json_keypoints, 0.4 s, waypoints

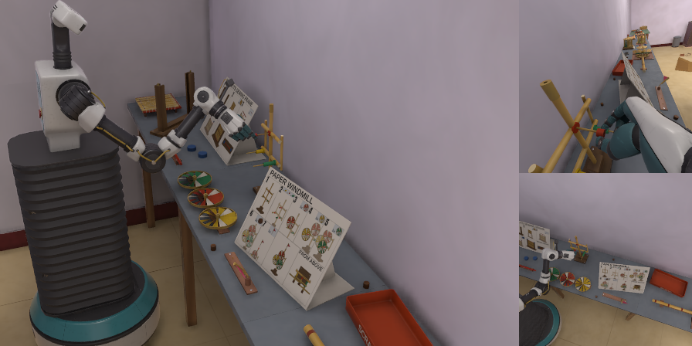R 607 -401 1047, 71 -5 -71, -7 -100 0, 2, tips 16 35 125, 15 60 126, 7 43 68, -10 41 60, -22 40 54. Base. Camera -164 -2173 1917, 36 81 -47, 91 -41 1
{"arm": {"points": [522.0, -394.4, 1132.1, 607.5, -389.9, 1047.3, 605.9, -411.6, 1047.4], "thumb": [15.5, 35.1, 124.5], "index": [15.4, 60.4, 125.7], "middle": [6.8, 43.4, 67.8], "ring": [-9.6, 40.9, 60.3], "little": [-21.6, 40.4, 54.4]}, "base": [0.0, 0.0, 0.000]}

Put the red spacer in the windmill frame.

{"arm": {"points": [534.0, -395.1, 1132.2, 619.4, -391.4, 1047.4, 618.0, -411.4, 1047.5], "thumb": [15.7, 39.2, 123.5], "index": [15.9, 56.2, 124.7], "middle": [6.7, 43.4, 67.9], "ring": [-9.7, 40.9, 60.4], "little": [-21.2, 40.4, 53.8]}, "base": [0.0, -0.1, 0.000]}
